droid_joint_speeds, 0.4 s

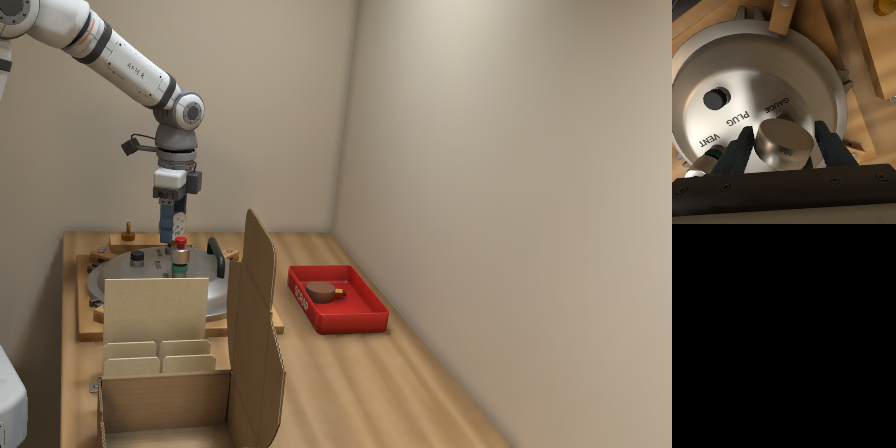R joints -14 9 115 -1 57 55, 476 100 108, 0 -1 -100, 65 76 -1, 68. Torso joints 345. Camera -118 -1182 615, 57 76 -31, 82 -57 11

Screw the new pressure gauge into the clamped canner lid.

[0.00, 0.00, 0.00, 0.01, -0.01, -1.97, 0.39, 0.000]
